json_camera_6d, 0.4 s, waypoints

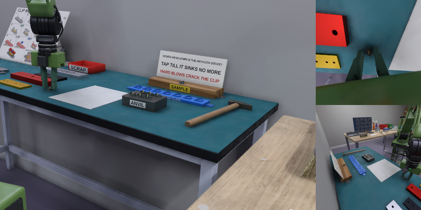R -401 -59 1246, -4 95 30, 97 11 -22, 27. Camera 338, 5 -95 -30
{"arm": {"position": [-0.401, -0.059, 1.246], "rotation": [0.248, -0.277, 0.928, 0.968, 0.114, -0.225], "gripper": 0.027}}

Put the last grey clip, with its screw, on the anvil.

{"arm": {"position": [-0.401, -0.056, 1.247], "rotation": [0.243, -0.276, 0.930, 0.969, 0.113, -0.219], "gripper": 0.017}}
